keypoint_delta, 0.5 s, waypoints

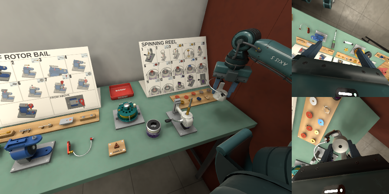R 319 310 426, 0 100 1, 90 0 -44, 46. L -489 86 43, 0 100 0, -88 0 -48, 110. Base. Head -29 38. Camera 441, 0 62 79, 100 0 0

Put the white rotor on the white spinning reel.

R407425462525499515474499483 L500500500
